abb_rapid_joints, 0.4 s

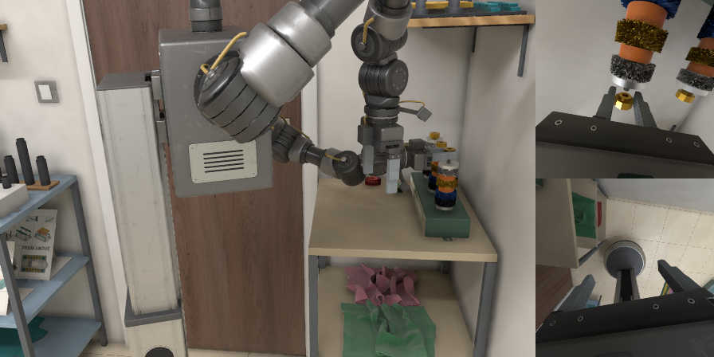R joints 134 0 -134 130 -32 12 -152, 377 -88 298, 0 0 -100, 0 -100 0, 110. L joints 35 28 -64 90 41 -28 35, 710 193 230, 100 -10 0, 10 100 0, 31. Torso joints 884. Base. Camera -36 -998 670, 18 92 -35, 98 -20 -4
T_ROB_R: MoveAbsJ [134.1,0.4,-133.7,130.1,-32.3,12.4,-151.8], vmax, fine, tool0;
T_ROB_R: g_MoveTo 110.0;
T_ROB_L: MoveAbsJ [35.4,27.8,-64.2,90.3,40.8,-27.7,35.1], vmax, fine, tool0;
T_ROB_L: g_MoveTo 30.9;
Set_torso [883.6];
Set_base [0.0,0.0,0.0];

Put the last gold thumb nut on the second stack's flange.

T_ROB_L: MoveAbsJ [34.4,26.8,-64.4,87.7,41.2,-25.4,35.5], vmax, fine, tool0;
T_ROB_L: g_MoveTo 41.9;
